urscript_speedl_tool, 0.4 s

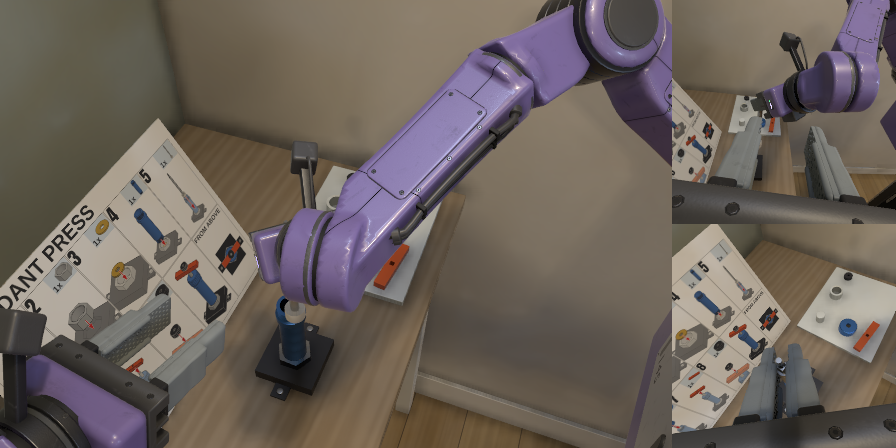R -60 562 485, -24 67 70, 94 -1 33, 11. L -122 431 277, 46 31 84, 88 0 -48, 42. Base. Camera 871, 0 74 67, 100 1 0

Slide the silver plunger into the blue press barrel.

speedl(in_tool([0.010, -0.002, 0.040, 0.00, 0.00, 0.00]), a=5) # right
rq_move(238) # right
speedl(in_tool([0.000, 0.000, 0.000, 0.00, 0.00, 0.00]), a=5) # left
rq_move(142) # left
set_base([0.000, 0.000, 0.000])
